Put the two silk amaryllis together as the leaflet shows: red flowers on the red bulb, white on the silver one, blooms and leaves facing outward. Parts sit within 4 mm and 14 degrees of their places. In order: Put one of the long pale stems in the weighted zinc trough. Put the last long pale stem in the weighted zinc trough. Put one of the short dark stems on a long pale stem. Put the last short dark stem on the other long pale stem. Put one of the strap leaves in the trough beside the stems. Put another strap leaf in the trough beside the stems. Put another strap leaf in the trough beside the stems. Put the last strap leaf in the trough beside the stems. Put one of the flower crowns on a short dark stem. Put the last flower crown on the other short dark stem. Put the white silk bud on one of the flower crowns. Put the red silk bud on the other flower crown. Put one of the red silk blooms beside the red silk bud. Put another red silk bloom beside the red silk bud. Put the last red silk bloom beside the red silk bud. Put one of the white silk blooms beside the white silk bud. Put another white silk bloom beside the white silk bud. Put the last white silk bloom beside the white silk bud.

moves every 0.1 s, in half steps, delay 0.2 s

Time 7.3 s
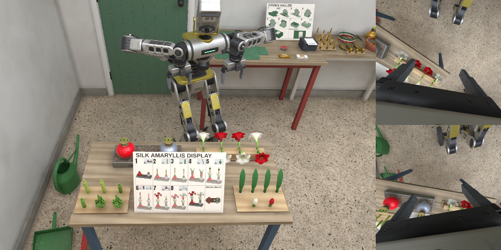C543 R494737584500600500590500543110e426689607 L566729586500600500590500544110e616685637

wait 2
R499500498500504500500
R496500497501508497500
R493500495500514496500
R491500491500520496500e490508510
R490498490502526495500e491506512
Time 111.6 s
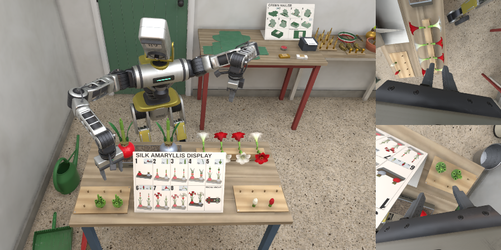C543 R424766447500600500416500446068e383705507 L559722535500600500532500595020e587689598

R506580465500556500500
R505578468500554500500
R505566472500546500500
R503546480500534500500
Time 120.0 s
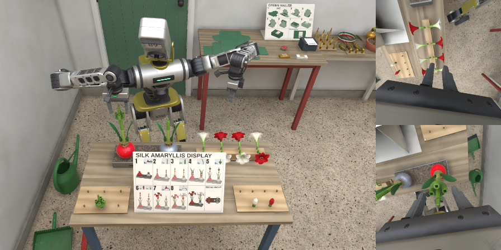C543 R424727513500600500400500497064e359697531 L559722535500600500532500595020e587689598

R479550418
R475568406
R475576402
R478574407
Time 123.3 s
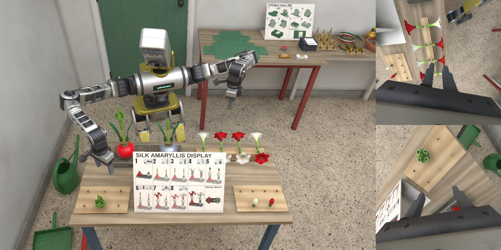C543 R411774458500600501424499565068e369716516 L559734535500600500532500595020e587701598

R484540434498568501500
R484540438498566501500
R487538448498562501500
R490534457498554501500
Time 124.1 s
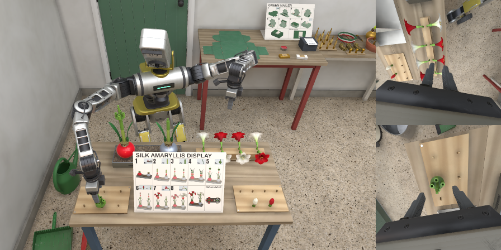C543 R406788438500600500495500600068e384722506 L559734535500600500532500595020e587702598

hold
hold
R502512499
R502528499
R502544499
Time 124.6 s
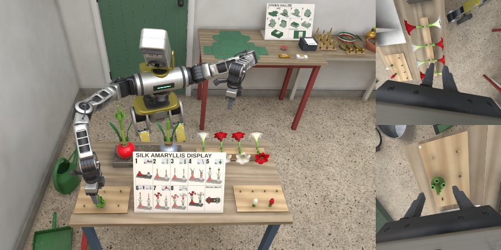C543 R405789437500600500497500600068e384723505 L559734536500600500532500595020e587702598

R500552500
R500550500
R500542500
R500532500
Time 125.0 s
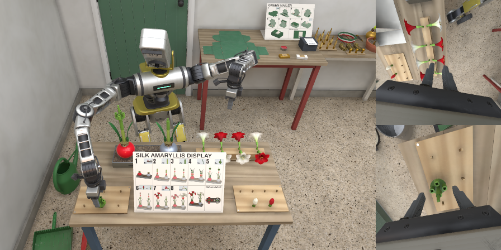C543 R406798437500600501497499600068e385727504 L559734535500600500532500595020e587702598

R500524500
R500518500
R500512500
R500506500
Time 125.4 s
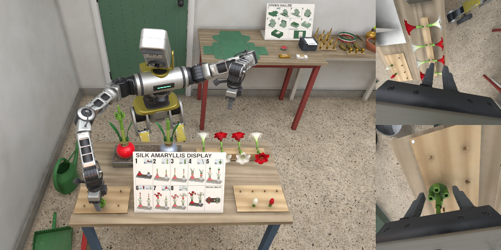C543 R406804437500600500497500600068e386730504 L559734535500600500532500595020e587702598

hold
R500500500500500500460
R500500500500500500460
R500500500500500500460
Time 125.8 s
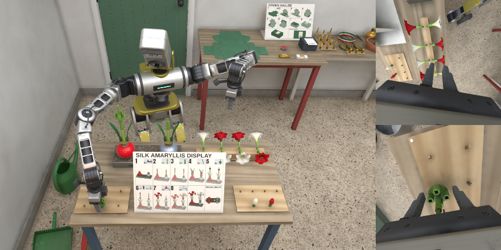C543 R406805437500600500497500600068e386730504 L559734535500600500532500595020e587702598

R500500500500500500490
R500500500500500500490
R500500500500500500490
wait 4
R500486500
R500472500500498500500
R501464502500494500500
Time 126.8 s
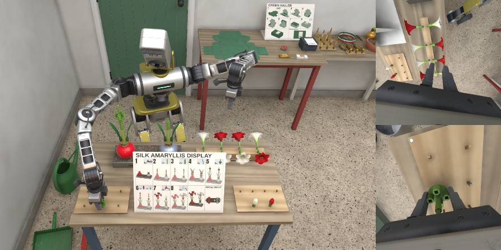C543 R406804437500600500497500600047e386730504 L559734535500600500532500595020e587702598

R502460508500488500500
R507452521500472500500e477468515
R512444537500456500500e465460524
R519434556500442500500
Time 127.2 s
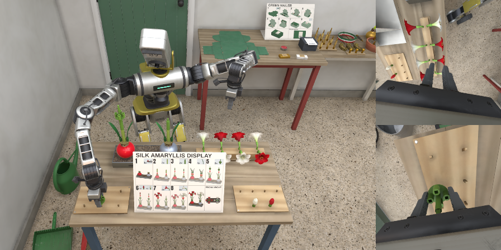C543 R406796439500600500486500599047e383725506 L559734535500600500532500595020e587701598

R526426570500434500500
R530424575502430499500
R532428574503430501500
R536434569503428501500
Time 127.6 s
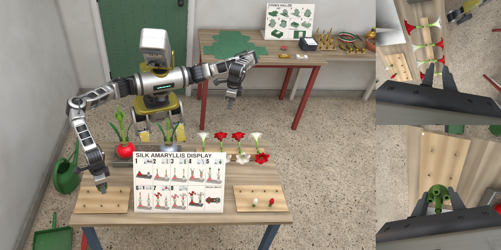C543 R410783451500600499449501586047e372717514 L559734535500600500531500595020e587701598

R540440567502428499500
R540444564502428499500
R544448562501430502500e497478511
R549450560501430502500e506474506
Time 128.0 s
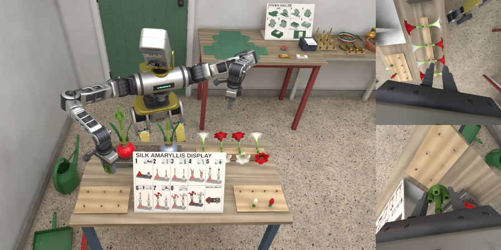C543 R418769466500600500412500548047e368714518 L559734535500600500531500595020e587701598

R552452556502430499500e510478501
R553454555502430499500e514480497
R557454553502428499500e521476493
R562456555500428500500
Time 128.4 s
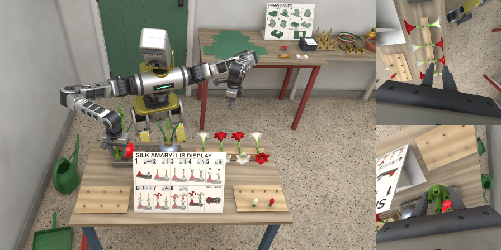C543 R430757480500600500400500492047e370709519 L559734535500600500531500595020e587701598

R568456556500430500500
R573452558500430500500
R579450559502430499500
R581448560502430499500e561458487
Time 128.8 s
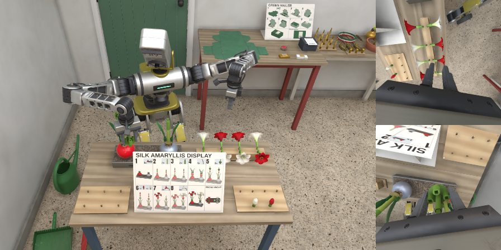C543 R444747492500600499418499442047e377703516 L559734535500600500532500595020e587701598

R582448562500430500500
R585446562500432500500
R583448563502434499500
R575454557502440499500
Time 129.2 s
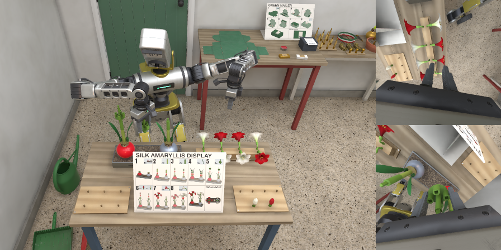C543 R459737503500600499452499412047e391695513 L559734535500600500531500595020e587701598

R560462547500446500500
R540478530500458500500
R520492516502470499500
hold
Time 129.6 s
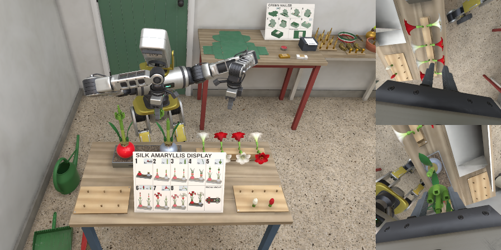C543 R474728514500600499494499400047e405690513 L559734535500600500531500595020e587701598

R501500502500496500500
hold
hold
R512500498e509492504
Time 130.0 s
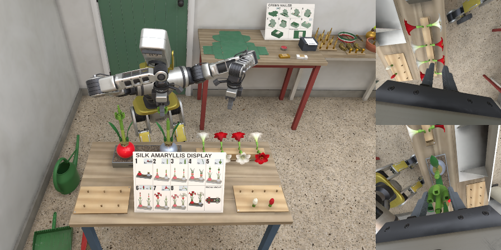C543 R475728516500600500503500400047e406691512 L559734535500600500532500595020e587701598

R524502498
R530508500
R525514500
R515520498
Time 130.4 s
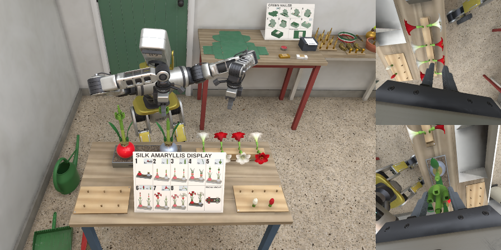C543 R480728516500600500503500400047e409689512 L559734536500600500531500595020e587701598

R507522501
R500524500
R500524500
R500522500
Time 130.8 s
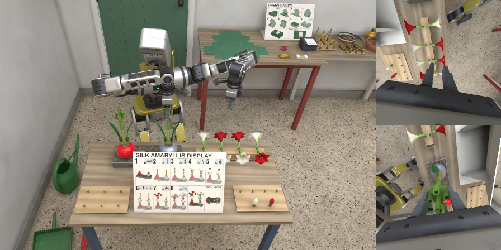C543 R482732516500600500503500400047e411691511 L559734535500600500532500595020e587701598

R500518500
hold
hold
R500500500
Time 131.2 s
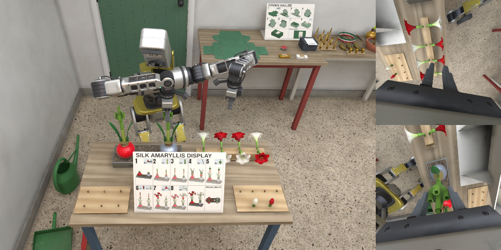C543 R481737516500600500503500400047e410692510 L559734535500600500532500595020e587701598

hold
R500500500500500500517 L502500499500500500525
L510508492499504498500
R500498500 L520518487498510497500
R500486500 L533532477498516497500
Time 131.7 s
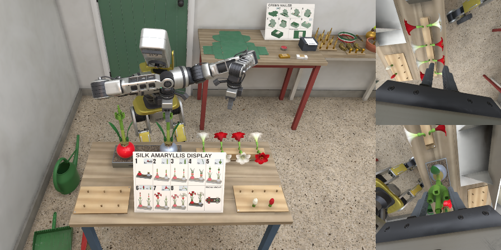C543 R481737516500600500503500400061e410692510 L560734535500600500532500595045e587702598

R500470500 L544544468500518496500
R500454500 L551548465497518495500
R497448499 L549546466496518493500
R481462490 L538536474497516495500
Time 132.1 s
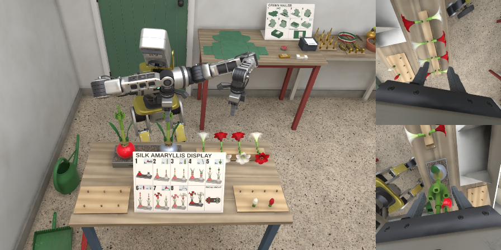C543 R481731515500600500503500400064e411691511 L569743529503600498544500590045e589706596

R463482479500504500500 L524524482498512497500
R438508466500514500500e439512502 L512512489498508497500
R419530458500526500500e419522502
R407548453500536500500
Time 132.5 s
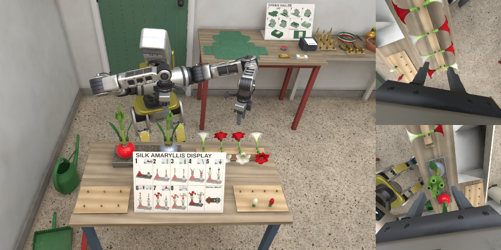C543 R476726512500600500501500400064e404691512 L575749525506600496552500586045e589708595

R403556453500542500500
R402560456500546500500
R401562459500550500500
R401566461501552502500
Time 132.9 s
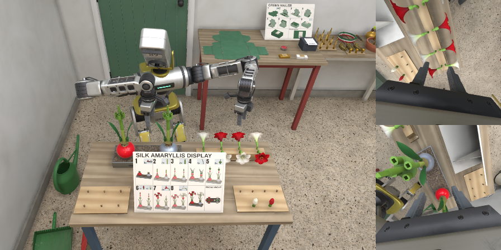C543 R456736503500600500474500404064e384700514 L575749525507600496553500585045e589708595

R401566466501556502500e419550536
R399566471500558500500e423550543
R399566474500560500500
R397566480501564502500
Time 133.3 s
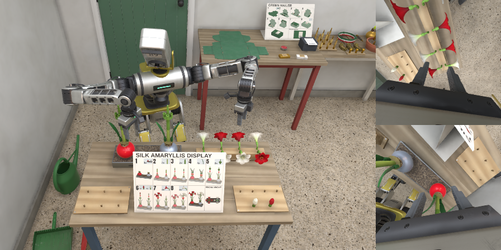C543 R432752494501600500434500425064e367711521 L575749525506600496553500585045e589708595

R398566486501566502500
R396564494498566501500
R395564501498566501500
R394560511501566502500
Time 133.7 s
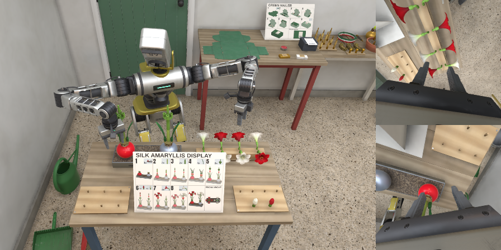C543 R410766491501600500407501464064e353725533 L575749525506600496552500585045e589708595

R393556521501560502500
R390552529500546500500e469568593
R391548535500530500500e477566595
R393544539500514500500
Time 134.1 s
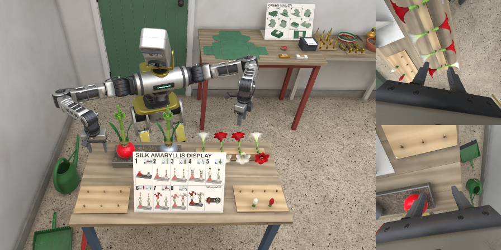C543 R390777494500600500400500504064e344738551 L575749525506600496552500585045e589708595

R391540542e491526594
R388536542499500503500e496510587
R389532539e501508575
R396530531e504512557
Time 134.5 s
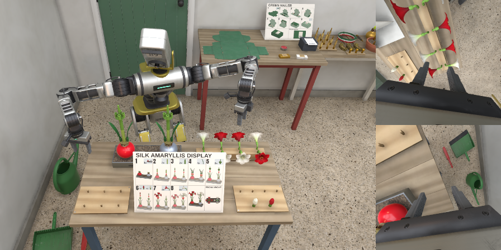C543 R364787503501600500401501513064e342746571 L575749525506600496553500585045e589708595

R407528522e504508537
R432522513e503504521
R454516507e502506512
R477508504
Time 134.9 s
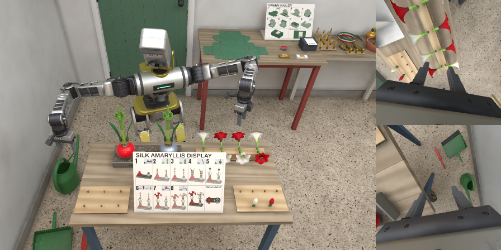C543 R344793508501600500401501513064e343748580 L575749525507600496552500585045e589708595

hold
hold
hold
hold
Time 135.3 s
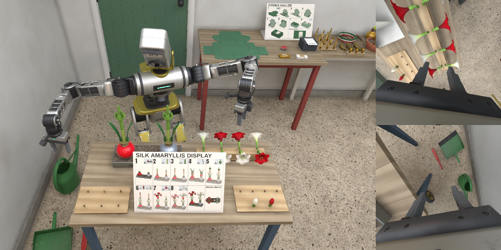C543 R341794509500600500401500513064e343748580 L575749525507600496552500585045e589708595

B500500499
B497500491
B492500478
R499500503 B486500462
R497500504 L497498499 B481501448
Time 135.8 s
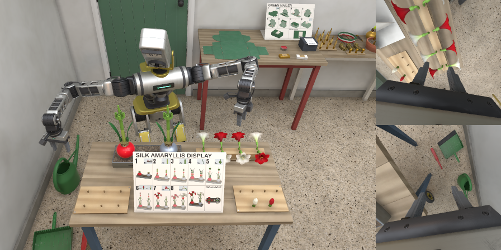C543 R339794513500600500401500516064e342748585 L572749523506600496555500584045e589708593

B477502437
B474502431
R499500503 L500500500 B473501428
B474501429
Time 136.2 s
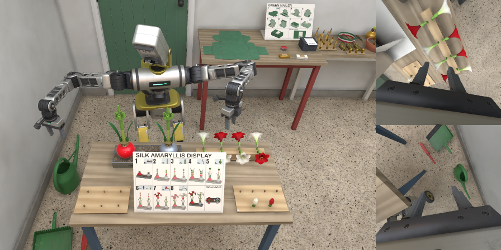C543 R323794546500600500406500533064e339748616 L554749514506600495569500573045e583708580

R500500500 B476502435
B480502444
B485501456
R501500497 B490500471
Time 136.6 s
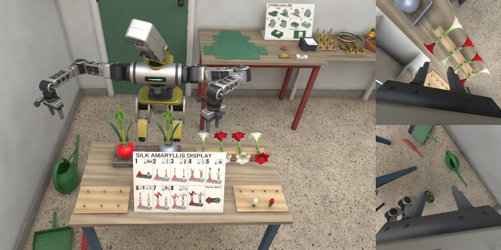C543 R312794589500600500415500552064e342748650 L531749508505600494582500557045e574708567

R500500496 L502502499 B495500488
R502500495 L504502503 B499500503
L503502501 B501500517
R500500500 B501500529
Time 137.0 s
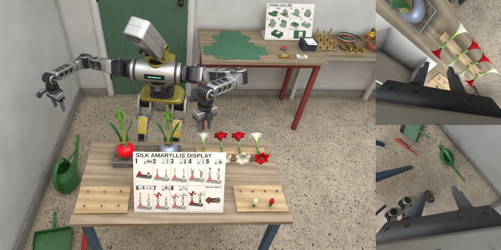C543 R311794595500600500416500555064e343748659 L528749508504600494584500554045e571708565

R500500500 L503498501 B500500541
B499500551
R501500497 B499500561
L500500500500498500500 B500500568
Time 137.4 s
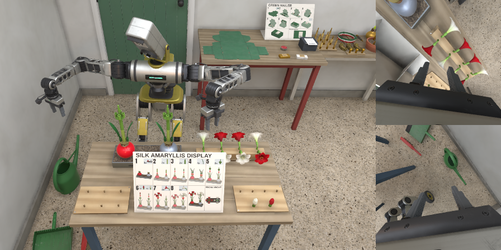C543 R315794577500600500411500545064e340748645 L541749516505600494577500563045e578708578

B500500574
B500500577
L501500502 B500500578
B500500578
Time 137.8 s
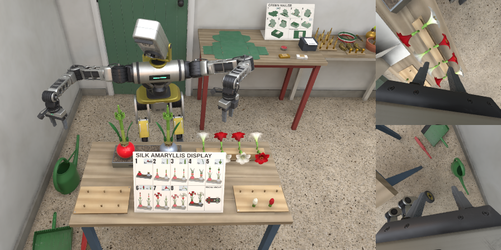C543 R331794543500600500402500522064e339748618 L565749539506600495559500581045e585708604

R502500499 B500500575
B500500570
R500500500 B500500563
R498500501 B500500555
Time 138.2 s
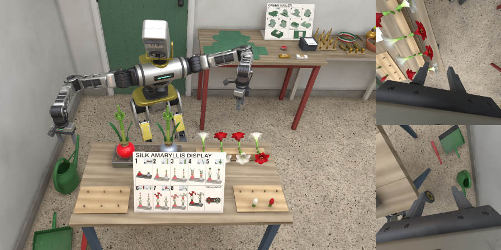C543 R353794517500600500400500501064e343748591 L582749563507600497540500591045e587709632

B500500545
R498500501 L499500498 B500500533
R498500501 B500500521
L499500498
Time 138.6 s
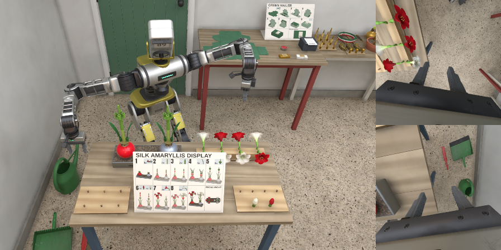C543 R365794505500600500401500489064e349748575 L588749577507600498530500596045e585708649

R498500501 L499500498500502500500 B503500494
B509500479
B516499465
R498500501 L500502496e497492499 B521499453
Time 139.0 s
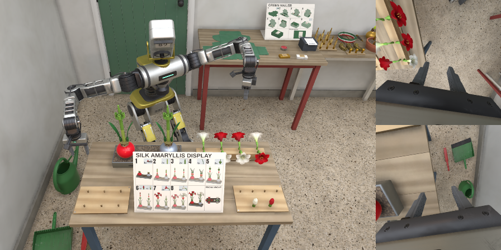C543 R364794506500600500400500491064e350748575 L588749572507600497533500595045e586708647

B526499442
B530498434
R500502500 L499500498 B532498428
B533498425
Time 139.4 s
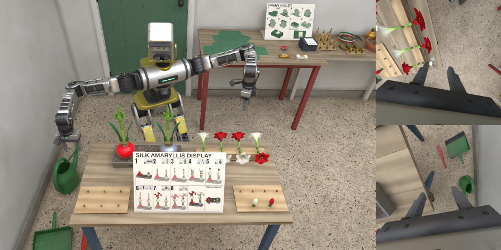C543 R349794515500600500400500509064e348748585 L582749540507600496549500587045e593707617

B533498425
B532498428
B529498435
B525498444
